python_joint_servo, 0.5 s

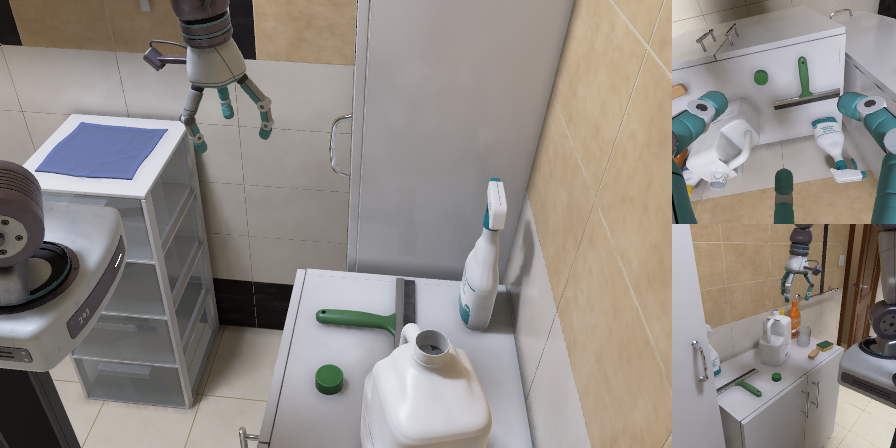R joints -29 2 98 73 -20, 325 148 434, 11 6 -99, 65 75 12, 81, tips 0 -49 123, 40 23 123, -40 23 123. Torso joints 721. Camera 532 -557 835, -7 79 -61, 99 10 2
arm.servo_j([-0.506, 0.041, 1.703, 1.269, -0.355])
arm.gripper.move(0.081)
arm.move_thumb(0.000, -0.049, 0.123)
arm.move_index(0.040, 0.023, 0.123)
arm.move_middle(-0.040, 0.023, 0.123)
torso.move(0.721)

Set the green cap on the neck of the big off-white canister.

arm.servo_j([-0.312, 0.123, 2.112, 0.584, 0.296])
arm.gripper.move(0.071)
arm.move_thumb(0.000, -0.045, 0.124)
arm.move_index(0.039, 0.022, 0.123)
arm.move_middle(-0.039, 0.022, 0.123)
